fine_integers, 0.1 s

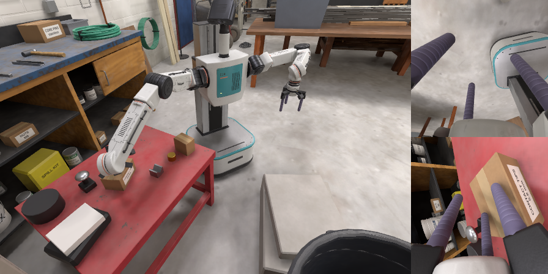R 336 -790 106, -77 -2 -64, 30 87 -38, 63. L 378 301 116, 0 0 -100, 0 -100 0, 116. Camera 1198 -710 804, -72 35 -61, 46 89 -4
33585,-79035,10615,-5641,-22080,2877,6344,37811,30098,11627,-31406,-1,22,11600

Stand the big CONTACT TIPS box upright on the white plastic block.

34745,-78945,9817,-5222,-22279,3163,6382,37769,30107,11622,-31406,-2,11,11600
